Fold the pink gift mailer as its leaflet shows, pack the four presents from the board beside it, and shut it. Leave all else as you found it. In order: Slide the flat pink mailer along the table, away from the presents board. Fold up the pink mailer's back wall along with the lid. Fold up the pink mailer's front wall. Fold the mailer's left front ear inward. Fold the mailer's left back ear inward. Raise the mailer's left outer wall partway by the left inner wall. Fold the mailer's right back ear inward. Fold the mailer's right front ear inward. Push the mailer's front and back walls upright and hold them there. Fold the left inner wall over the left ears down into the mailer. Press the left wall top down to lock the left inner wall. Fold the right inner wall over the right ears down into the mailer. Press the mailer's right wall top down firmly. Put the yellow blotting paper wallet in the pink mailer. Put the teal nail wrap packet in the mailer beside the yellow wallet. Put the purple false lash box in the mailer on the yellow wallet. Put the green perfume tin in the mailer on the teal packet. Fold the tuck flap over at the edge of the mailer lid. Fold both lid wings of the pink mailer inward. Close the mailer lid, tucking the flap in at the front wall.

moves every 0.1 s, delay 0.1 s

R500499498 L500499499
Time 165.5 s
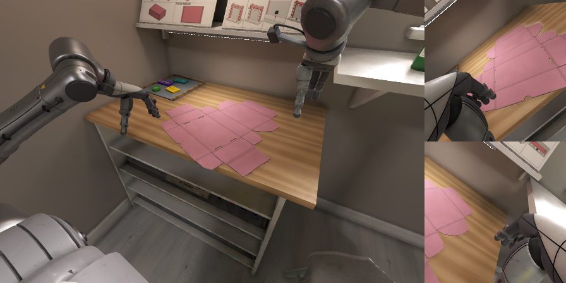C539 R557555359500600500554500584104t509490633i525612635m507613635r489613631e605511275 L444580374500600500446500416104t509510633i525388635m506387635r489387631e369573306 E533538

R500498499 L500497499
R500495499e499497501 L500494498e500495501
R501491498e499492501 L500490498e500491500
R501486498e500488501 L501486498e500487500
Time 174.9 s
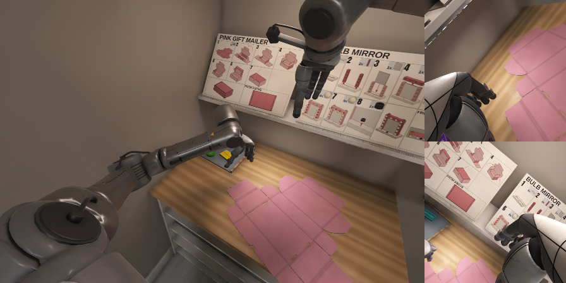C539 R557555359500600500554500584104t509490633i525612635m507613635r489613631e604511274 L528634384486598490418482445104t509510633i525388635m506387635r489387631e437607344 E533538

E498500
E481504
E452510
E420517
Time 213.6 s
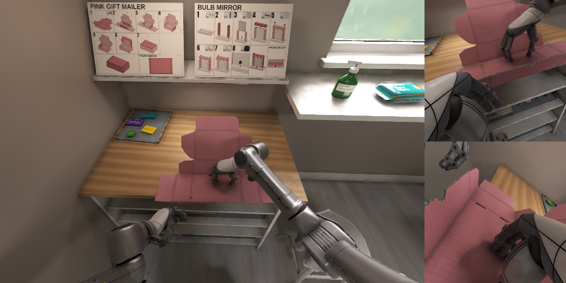C545 R513679364500600501402500518053t513517633i525587635m506586635r489587631e576633284 L472672310542590494497495400043t515470634i527413636m507409637r488415632e378626236 E502545

Li498512499m500512499r501511500e543525460
Li499511499m500512499r500508500e548524462
Lm500511499e552522465
Le556519469
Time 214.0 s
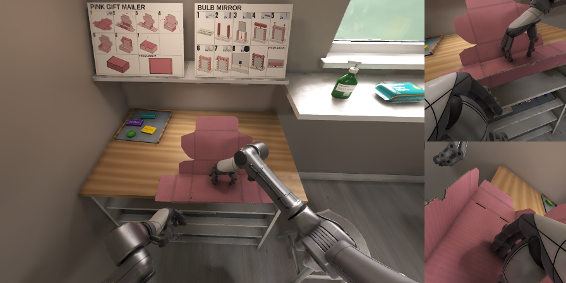C545 R513679364500600501402500518053t513517633i525587635m506586635r489587631e576632285 L472672311543590494497495400028t515470634i525427636m507424636r489427632e395637219 E502545

Le561516473
Le561512478
Le541506487
hold
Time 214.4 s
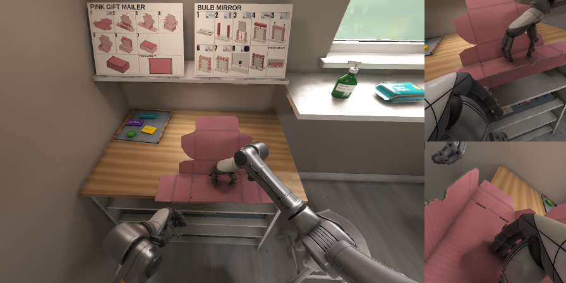C545 R513679364500600501402500518053t513517633i525587635m506586635r489587631e576633285 L472672311543590494497495400024t515469634i525429635m507429636r488428632e419643208 E502545

hold
L495506505506502488500
L491510508511504478500
L490507506509502482500
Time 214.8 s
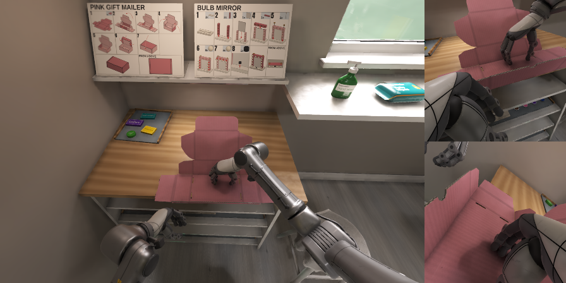C545 R512679364500600501402499518053t513517633i525587635m506586635r489587631e575633285 L471674312551586498494501400024t515469634i525429635m507429636r488428632e420643206 E502545

hold
hold
hold
hold
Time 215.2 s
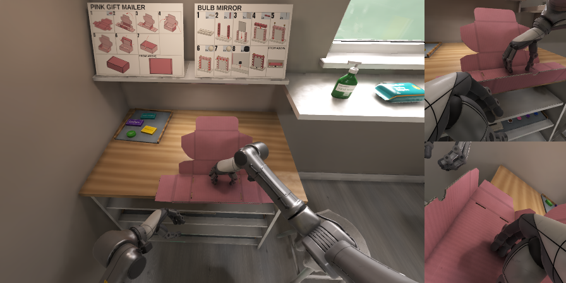C545 R513679364500600501402500518053t513517633i525587635m506586635r489587631e576633285 L470675313561579502494507400024t515469634i525429635m507429636r488428632e413640203 E502545

hold
Le509503498
Le523506495
Le534507494
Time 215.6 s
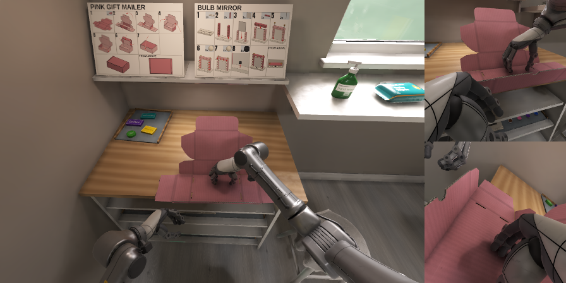C545 R513679364500600501402500518053t513517633i525587635m506586635r489587631e576632285 L470675313561579502494507400024t515469634i525429635m507429636r488428632e414640203 E502545

Le538506495
Le534505497
hold
hold
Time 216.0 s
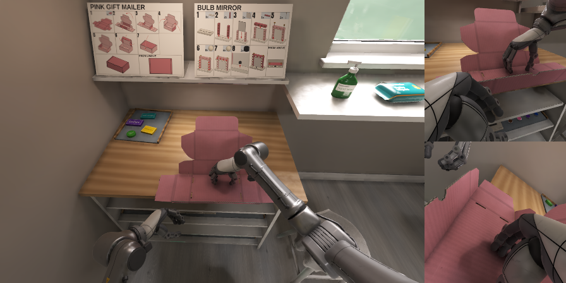C545 R513679364500600501402500518053t513517633i525587635m506586635r489587631e576632285 L470674313561579502494507400024t515469634i525429635m507429636r488428632e428643201 E502545

hold
hold
L496506505506502488500e467494501
L492511509512504477500
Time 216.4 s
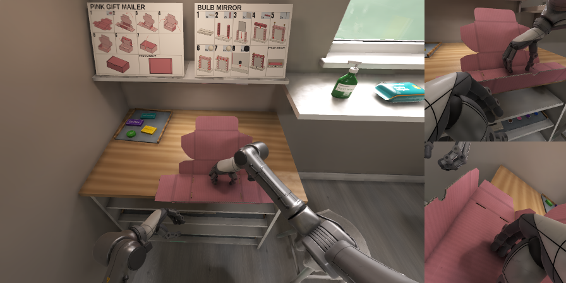C545 R513679364500600501402499518053t513517633i525587635m506586635r489587631e576633285 L470674314562578502493508401024t515469634i525429635m507429636r488428632e429643201 E502545

L487512510513503474500
L488512509510502477500e448490520
L489511511509501480500e482500521
L492504520509501481500e513512525
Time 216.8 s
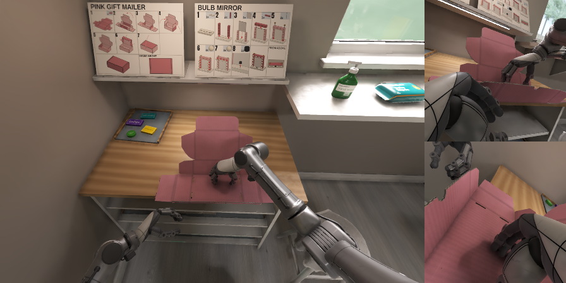C545 R513679364500600501402500518053t513516633i525587635m506585635r489587631e576632285 L467679318585552509494526404024t515469634i525429635m507429636r488428632e406638206 E502545

L496497529508502483500e523516532
L500491533505502489500e512512535
L502487534
L507486530
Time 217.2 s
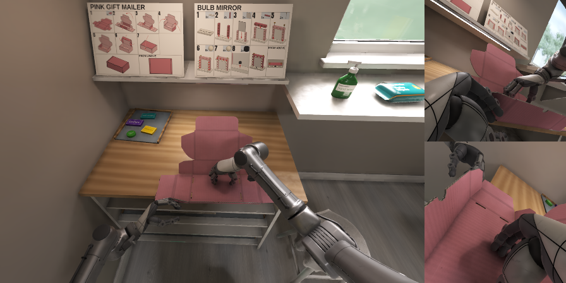C545 R513679364500600500402500518053t513517633i525587635m506586635r489587631e576633284 L465677330594533512499536407024t515469634i525429635m507430635r488428632e411643218 E502545

L513486525m499499500
L520490516
L526494509i500499500
L530497503i500497501
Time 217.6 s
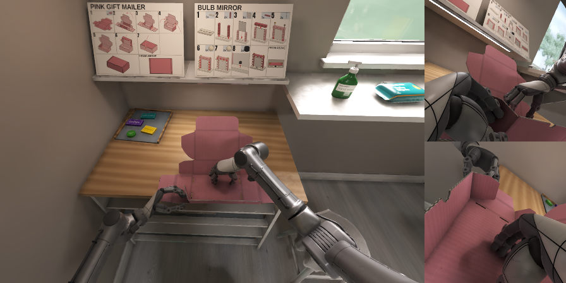C545 R513679364500600500402500518053t513517633i525587635m506586635r489587631e576633284 L471672339594533511499536407023t515469634i525432635m506429635r488428632e411644227 E502545

L531499500
L531500499i500498501m501500500
L526500499i500499500
L503500499
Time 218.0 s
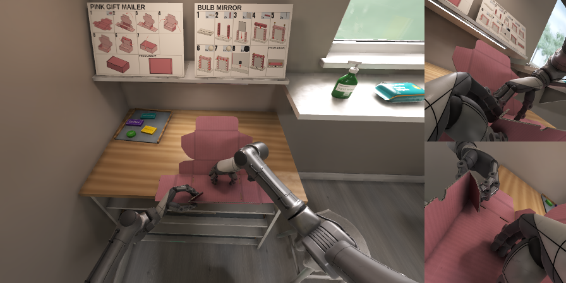C545 R513679364500600501402500518053t513517633i525587635m506586635r489587631e576633284 L484672339594533511499536407025t515470634i525428636m506429635r488428632e416646228 E502545

L477500499
L463500500i500501500
L461500501499500500500
L460498503493500500500i500502500
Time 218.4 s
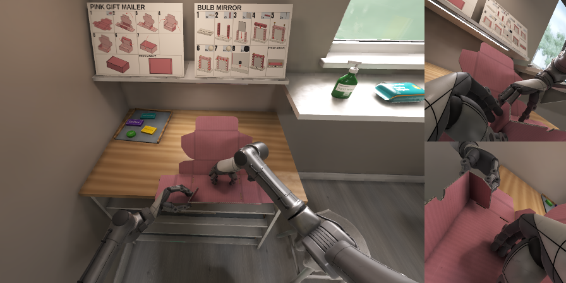C545 R513679364500600501402500518053t513517633i525587635m506586635r489587631e576633284 L474672340594533512499536407025t515470634i525428636m507429635r488428632e413645228 E502545

L459497504485500500500
L460495507476500501500
L465494508473500501500
L479496506482499500500
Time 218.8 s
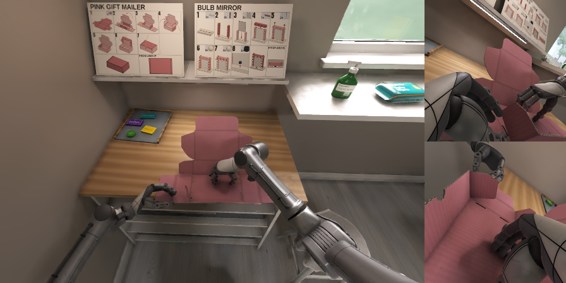C545 R513679364500600501402500518053t513517633i525587635m506586635r489587631e576633284 L458671342593536503499511401024t515470634i525429636m507429635r488428632e398640230 E502545

L493498502493499500500
hold
hold
hold
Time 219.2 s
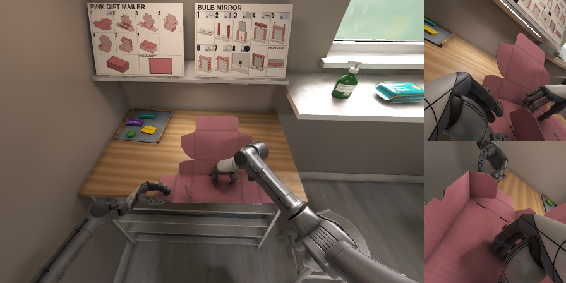C545 R513679364500600501402500518053t513517633i525587635m506586635r489587631e576633284 L454670342593536499499500400024t515470634i525429636m507429635r488428632e390635233 E502545

hold
L501499499
L502499499500501500500
hold
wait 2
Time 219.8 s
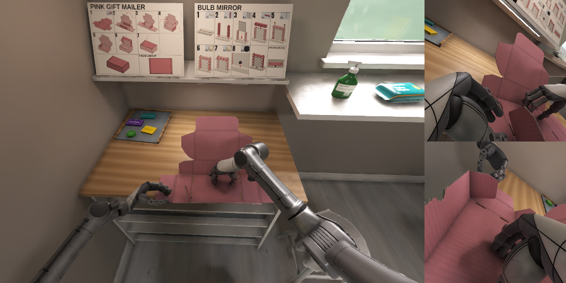C545 R513679364500600501402500518053t513517633i525587635m506586635r489587631e576633284 L454670342593536499499500400024t515470634i525429636m507429635r488428632e390635233 E502545

L501500528503501503500t500503500i500497500m500497500r500497500
L501501558506502507500t499506500i500493500m500494500r500494500
L501500574507503508500t499509500i500490500m500490500r500491500
L500501572506503509500t498510500i500489500m500489500r500490500
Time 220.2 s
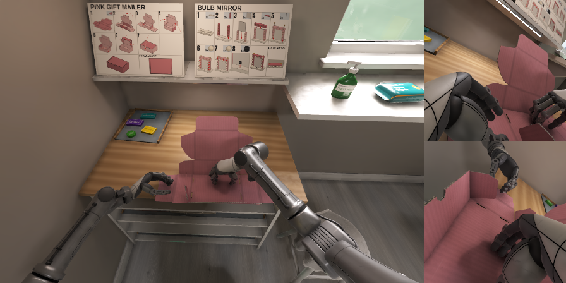C545 R513679364500600501402500518053t513517633i525587635m506586635r489587631e576633285 L454671357591541499496505400032t515473634i525425636m507425635r488424632e392636244 E502545

L501501570507503509500t498510500i500490500m500490500r500490500
L504502566508504509500
L510504558509504508500
L517505546508504506500
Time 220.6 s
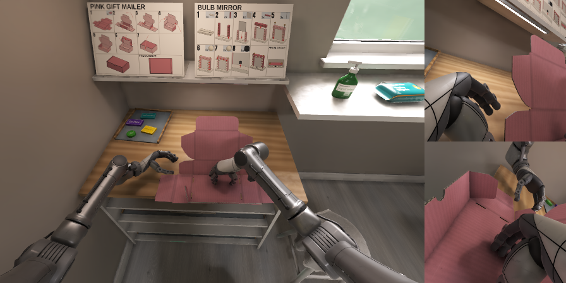C545 R513679363500600500402500518053t513517633i525587635m506586635r489587631e576633284 L455672386586550498489515402054t513484634i525414636m507414636r488413632e400632274 E502545

L523503521503503502500
L526499498498503498500
L521497480494503493500
L516495473490503490500
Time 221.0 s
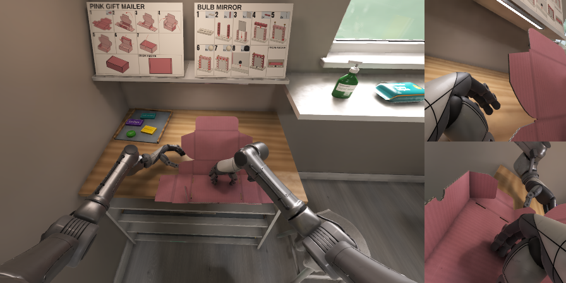C545 R513679363500600500402500518053t513517633i525587635m506586635r489587631e576633284 L464673392586550494483517403055t513485634i525413636m507414636r488413632e409628287 E502545

L518496473487499490500e493510480
L524496478487494492500e495511478
L529499485491490495500t500501500
L529499492496488497500t500501499
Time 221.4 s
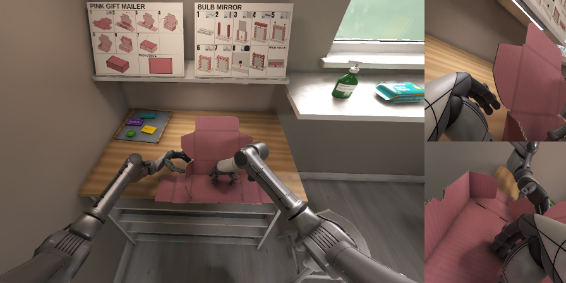C545 R513679363500600500402500518053t513517633i525587635m506586635r489587631e576633284 L472671382592538490489502401054t513484634i525413636m507414636r488413632e407633279 E502545

L520499497499491498500t500501499
L509499499t500501499
L502499500500499500500
hold
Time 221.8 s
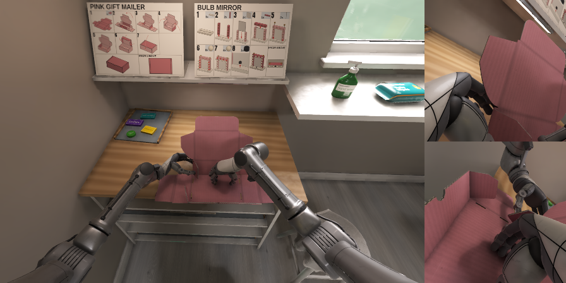C545 R513679363500600500402500518053t513517633i525587635m506586635r489587631e576633284 L479671381594535499499500400056t513486633i525413636m507414636r488413632e409637273 E502545

L501500500
Lt500500501
L502500500t500497501i500503500m500502500r501502500
L505500499t501494501i500506500m500506500r501506500
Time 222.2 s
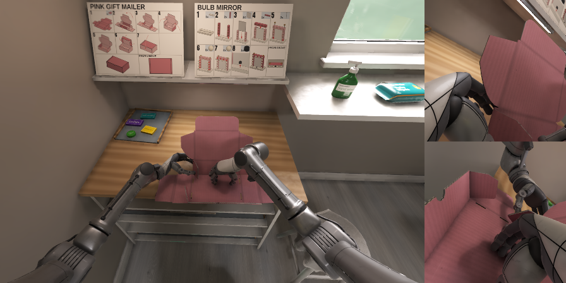C545 R513679363500600500402500518053t513517633i525587635m506586635r489587631e576633284 L479671381593535499499500400056t513486634i525413636m507414636r488413632e410637273 E502545

L509500497t501491500i500509500m500509500r500509500
L511500496t502489500i500511500m500511500r500511500
L511499496t502489500i500499500
L510499497t500503500m500506500r500506500
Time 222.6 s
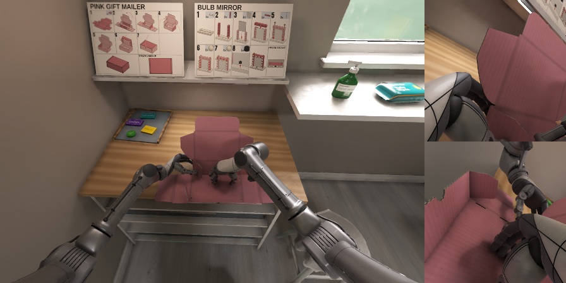C545 R513679363500600500402500518053t513517633i525587635m506586635r489587631e576633284 L482671380593536499499500400038t514477634i525424636m507424636r489423632e411637272 E502545

L509500496t500495499i500507499m500502499r500506500
L509500496t501482495i499520496m499505498
L508501496t503465489i498526493m499508497
L507501496t503466487i498520493m499508497
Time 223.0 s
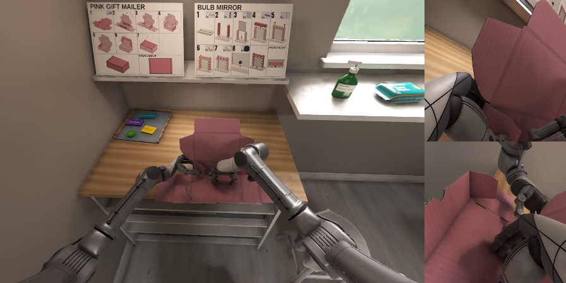C545 R513679363500600500402500518053t513517633i525587635m506586635r489587631e576633284 L485671379594535499499500400021t516467633i524431634m506430634r489430632e412638271 E502545

L503501496t499484494i499513496m500507498r500501500
L490500498t497498500i500508499m500502500r500505500
L477500499t496503502i500505500m500500502
L468501500t496502502i499506499m500500502r500507500
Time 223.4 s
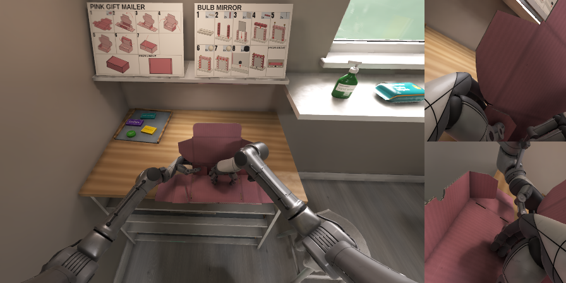C545 R513679363500600500402500518053t513517633i525587635m506586635r489587631e576633284 L483672378593536499499500400004t518457630i525436634m506437632r489433632e412638270 E502545

L466500501t496502501m500501501r500506500
L467500501t496504502i500501501m500500501
L469498499t498508502i501492501m501494501r500493499
L471493491t498509502i501489502m501492501
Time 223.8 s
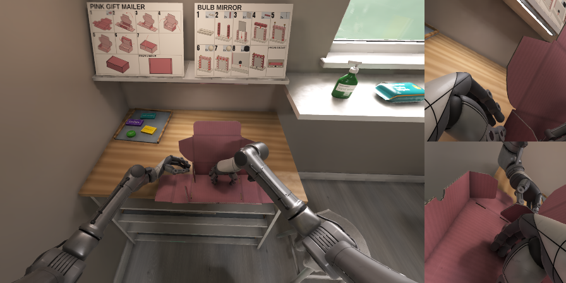C545 R513679363500600500402500518053t513517633i525587635m506586635r489587631e576633284 L470672378593536499499500400008t517462633i524439634m506437634r489440632e405636269 E502545

L478492489r500490500
L490495493
hold
hold
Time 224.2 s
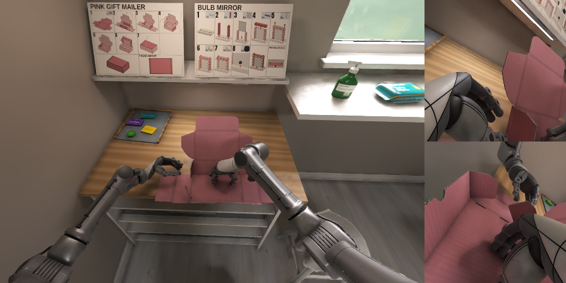C545 R513679364500600501402500518053t513517633i525587635m506586635r489587631e576633284 L462670375593536499499500400024t515469634i525430635m507429635r489429631e400635266 E502545

R501500500500500500500
hold
hold
hold
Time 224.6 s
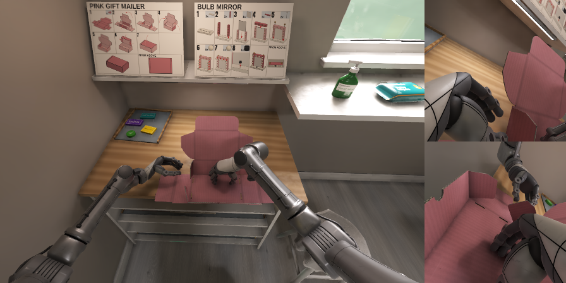C545 R513678363500600500402500518053t513516634i525586635m506586635r489587631e576632283 L462670375593536499499500400024t515469634i525429635m507429635r489429631e400635265 E502545

hold
R504505497 L498498497
R506509496 L495496494
R506509496 L487492488
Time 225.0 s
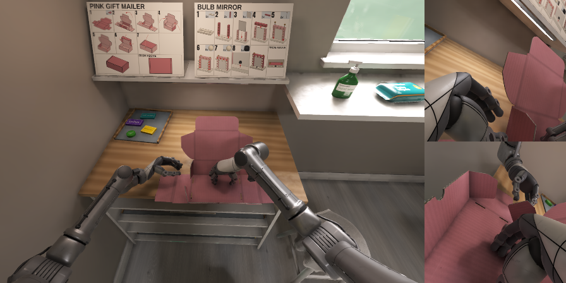C545 R513679363500600501402499518053t513517633i525587635m506586635r489587631e576633283 L461669374593536499499500400024t515469634i525429635m507429635r489429632e399635265 E502545

L481489485
L485492489
L495496496500501500500
hold
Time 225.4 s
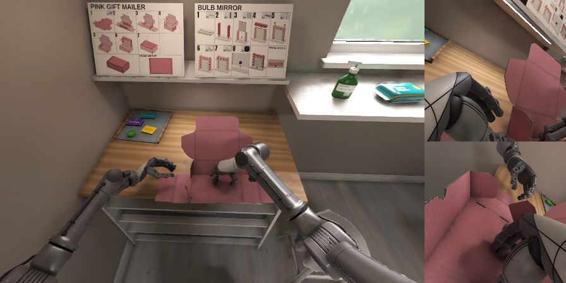C545 R514679364500600501402499518053t513518633i525589635m506586635r489587631e577633284 L456666370593536499499500400024t515469634i525429635m507429635r489429632e394634260 E502545

hold
hold
Le514509498
R503509497499499500500 Le530517495
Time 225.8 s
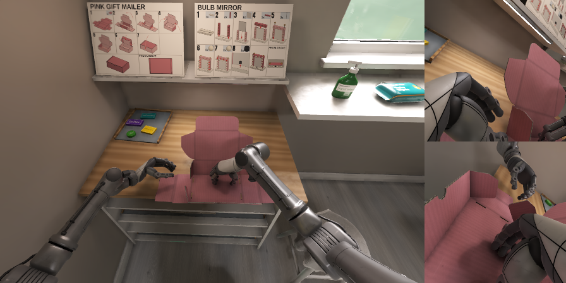C545 R514679363500600501402499518053t513518633i525589635m506586635r489587631e577633284 L455666370593536498498500400024t515469634i525429635m507429635r489429632e394634260 E502545

Le539520495
Le541517498
Le542515501
Le543512504
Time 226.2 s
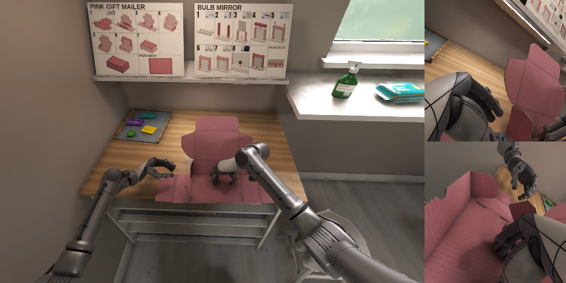C545 R514679363500600501402499517053t513518633i524589635m506586635r489587631e577633284 L455666370593536499498500400024t515469634i525429635m507429635r489429632e408641258 E502545

Le531508504
hold
L500499500500500501500
hold
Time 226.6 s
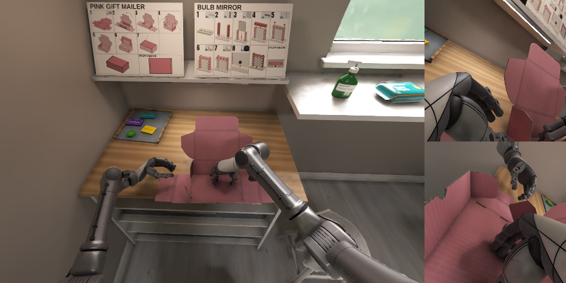C545 R513679363500600501402499517053t513518633i524589635m506586635r489587631e576633284 L455666370593536499498500400024t515469634i525429635m507429635r489429632e420644259 E502545

hold
L492504476500496499500t500501500i500499500m500499500r500499500
L483509452500491498500t499504500i500495500m500496500r500496500e491507441
L478512440500489498500t499508500i500492500m500493500r500492500
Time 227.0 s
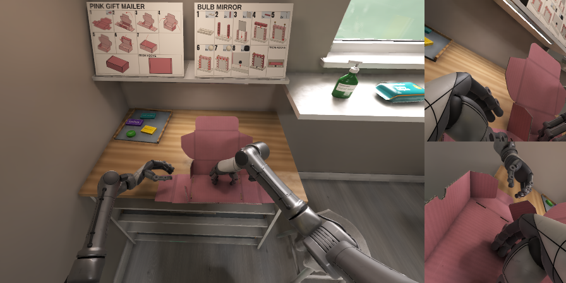C545 R513679363500600500402499517053t513518633i525589635m506586635r489587631e576632283 L453667364593536502502500400025t515470634i525429635m507428635r489428632e420645254 E502545

L478512440501490498500t498510500i500490500m500490500r500490500
L479512441501490497500t498511500i500489500m500489500r500489500e495496431
L480513443500490497500t498511500i500490500m500489500r500490500e495492435
L483520453500492498500i500493500e502493451
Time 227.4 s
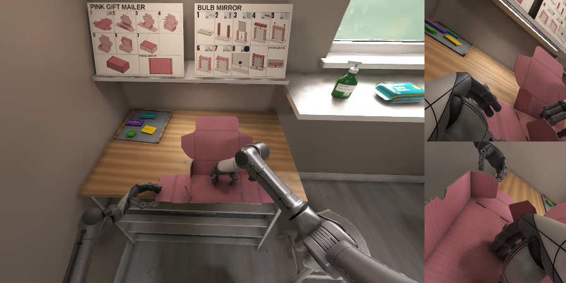C545 R513679364499600501402499517053t513518633i524589635m506586635r489587631e576632284 L443672340593533517518501402048t513481634i525417636m507417635r489416632e418646225 E502545

L488529467500494498500e500494471
L494536485e492496492
L499536498e494500509
L506524507
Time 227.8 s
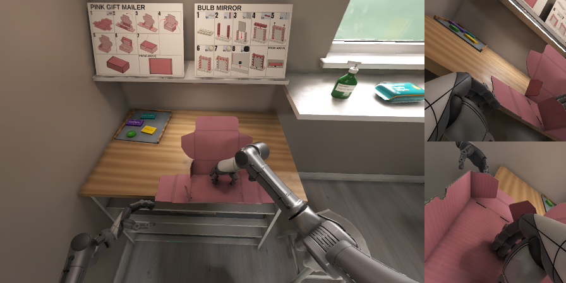C545 R513679364500600501402499517053t513518633i524589635m506586635r489587631e576632285 L439685330592531524525500403059t512487634i525412636m507411635r489411632e417644211 E502545

L512509510
L515501511
L515496510500500501500
L511484507504502502500
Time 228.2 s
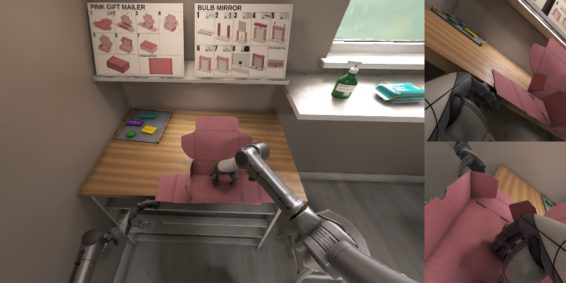C545 R514679364500600501402499517053t513518633i524589635m506586635r489587631e576632284 L444689334592531524525500403060t512487634i525412636m507411635r489411632e419645216 E502545

L507470505508505504500
L506463504512509505500
L507463506516512506500m500499500
L508470509521514508500
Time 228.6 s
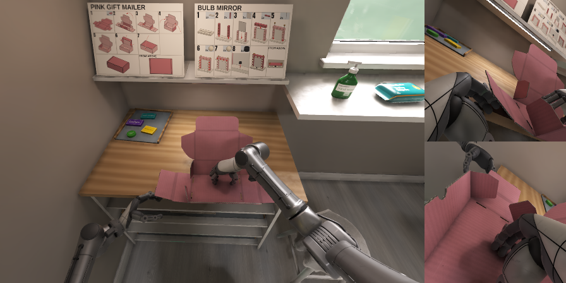C545 R514679364500600501402499517053t513518633i524589635m506586635r489587631e576632285 L447677336592533520516514402059t512487634i525412636m507412635r489411632e417645217 E502545

L509477511524517509500
L510481512526518510500
L511482514526518510500i500498500
L514483515526518510500
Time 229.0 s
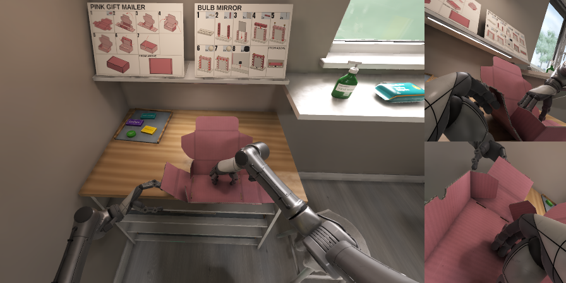C545 R514679364500600501402499517053t513518633i524589635m506586635r489587631e577632284 L450668340591541511489548413059t512487634i525413635m507411635r489411632e413645228 E502545

L515484517525519510500
L515485518525519510500
L516486518525518510500i501497500
L519487520526518511500
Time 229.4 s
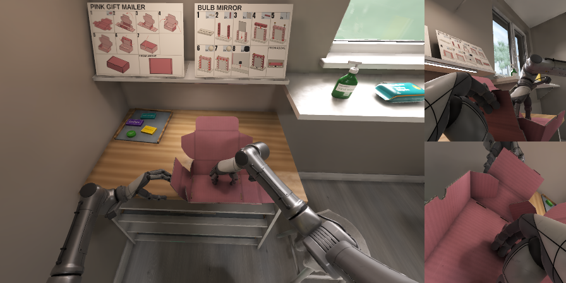C545 R514679364500600501402499517053t513518633i524589635m506586635r489587631e577633284 L456662347586551504460572442059t512487634i524412635m507411635r489411632e410644245 E502545

L521488523526518511500
L523490526525517510500
L526491524522516509500
L528493516514510506500
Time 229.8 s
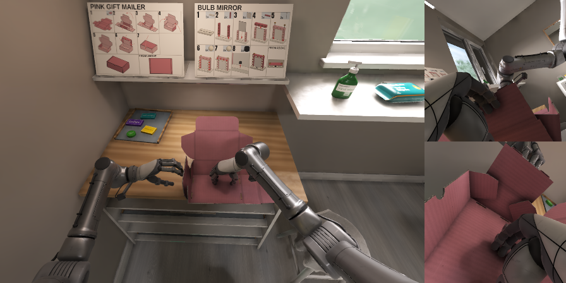C545 R514679363500600501402499517053t513518633i524589635m506586635r489587631e577633284 L464659357579561504440578484060t512487634i525411635m507411635r489411632e410639266 E502545

L525496506507504503500
L500499499502496500500
L473501497501490498500
L459508496500485498500i499499500
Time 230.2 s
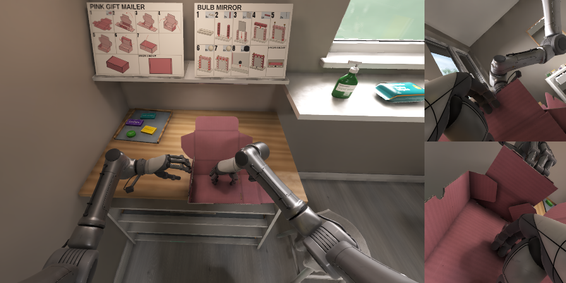C545 R513679363499600501402499517053t513518633i524589635m506586635r489587631e576633284 L468657359577563509437577493060t512487634i525410635m507411635r489411632e413638272 E502545

L459512495500484499500i499500500
L461515495499483501500
L463515495499483503500i500501500
L463514495497484507500
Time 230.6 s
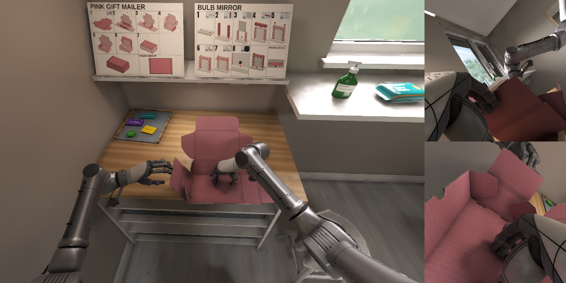C545 R514679363500600501402499517053t513518633i524589635m506586635r489587631e577633284 L451663358573563526440577478061t512487634i524410635m507411635r489411632e408641260 E502545

L464510496496487509500
L477505497498492507500i500501500
L492502499
L501500500
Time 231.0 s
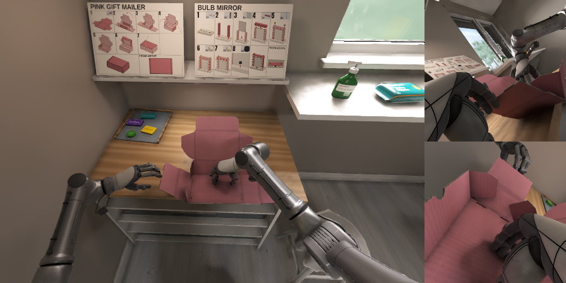C545 R514679364500600501402499517053t513518633i524589635m506586635r489587631e577633284 L438667357562571534438571466060t512487634i525411635m507411635r489411632e404641250 E502545

hold
hold
hold
R504497497 L498475497493501512500
R509485497 L499452494486503525500
